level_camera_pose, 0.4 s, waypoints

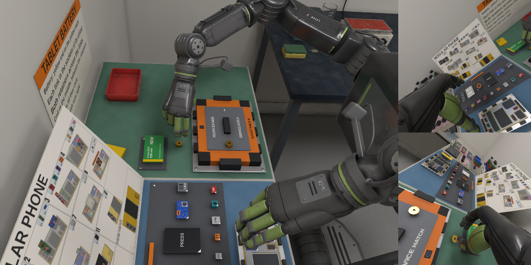R 0 637 619, 0 100 0, -20 0 -98, 23, tips 15 29 123, 24 67 125, 7 67 125, -10 40 66, -21 39 59. L 159 463 244, 0 100 0, 100 0 3, 96, tips 15 12 123, 21 -106 124, 4 -106 125, -13 -107 122, -28 -104 102. Base. Camera 710, 5 73 69, 100 -7 0
R500659405500600500480500402023t500500500i500500500m500500500r500500500l500500500 L540616311500600500600500503096t500500500i500500500m500500500r500500500l500500500 B500500500

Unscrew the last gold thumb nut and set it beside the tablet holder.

R506658404500600500429500430027t499496501i500501500m500502500r500500501l500500501
